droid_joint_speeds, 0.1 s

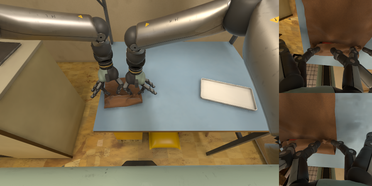R joints 107 4 -120 89 -59 22 -100, 508 20 34, -8 5 -100, 11 -99 -5, 27, tips 0 -23 145, 23 103 129, 0 22 147, -23 103 129. L joints 106 24 -120 93 -69 28 -105, 501 131 47, -25 -5 -97, 13 -99 2, 27, tips 0 23 145, 23 -103 129, 0 -22 147, -23 -99 133. Torso joints 679. Base. Camera 128 0 574, 57 -1 -82, -1 -100 0

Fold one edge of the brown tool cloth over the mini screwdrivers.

[-0.03, 0.00, -0.01, 0.01, 0.02, -0.03, 0.00, 0.78, 0.000, 0.000, 0.000, 0.000, 0.000, 0.000, 0.000, 0.000, 0.000, 0.000, 0.000, 0.000, -0.05, -0.01, 0.00, -0.01, 0.03, -0.04, 0.02, 0.77, 0.000, 0.000, 0.000, 0.000, 0.000, 0.000, 0.000, 0.000, 0.000, 0.000, 0.000, 0.000, 0.000, 0.000, 0.000, 0.00]
